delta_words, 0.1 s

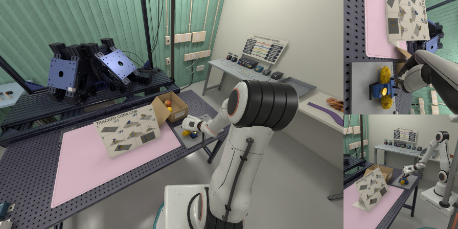R 140 724 579, 16 81 57, -94 -5 34, 1, tips 24 51 176, 22 84 178, 9 64 88, -14 61 79, -31 60 72. Base. Camera 848, 0 70 71, 100 0 0

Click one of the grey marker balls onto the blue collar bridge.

R down 3 close 1t501513497i502487496m500500500r500500500l501500500 B500500500
